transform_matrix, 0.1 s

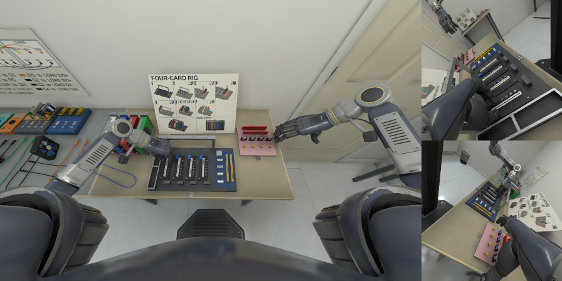R 398 -339 171, -1 0 -100, 5 100 0, 96, tips 15 -30 111, 21 124 111, 4 126 111, -12 126 109, -30 122 87. L 384 208 44, -2 1 -100, 1 100 1, 12, tips 15 -33 125, 24 -60 125, 7 -60 124, -10 -43 56, -22 -42 51. Base. Head 0 57. Camera 103 0 646, 54 0 -84, 0 -100 0
right matrix: -0.999 0.049 -0.010 0.398 0.049 0.999 -0.001 -0.339 0.010 -0.001 -1.000 0.171; gripper: 0.096; thumb: 0.015 -0.030 0.111; index: 0.021 0.124 0.111; middle: 0.004 0.126 0.111; ring: -0.012 0.126 0.109; little: -0.030 0.122 0.087
left matrix: -1.000 0.006 -0.020 0.384 0.006 1.000 0.011 0.208 0.020 0.011 -1.000 0.044; gripper: 0.012; thumb: 0.015 -0.033 0.125; index: 0.024 -0.060 0.125; middle: 0.007 -0.060 0.124; ring: -0.010 -0.043 0.056; little: -0.022 -0.042 0.051
base: 0.000 0.000 0.000
head: -0.001 0.999

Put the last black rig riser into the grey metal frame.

right matrix: -0.999 0.050 -0.004 0.435 0.050 0.999 0.003 -0.312 0.005 0.003 -1.000 0.152; thumb: 0.015 -0.029 0.112
left matrix: -1.000 -0.020 -0.021 0.384 -0.020 1.000 0.010 0.213 0.021 0.011 -1.000 0.080; gripper: 0.022; thumb: 0.015 -0.028 0.124; index: 0.024 -0.065 0.125; middle: 0.007 -0.066 0.125; ring: -0.010 -0.041 0.061; little: -0.021 -0.040 0.056
head: -0.003 0.998
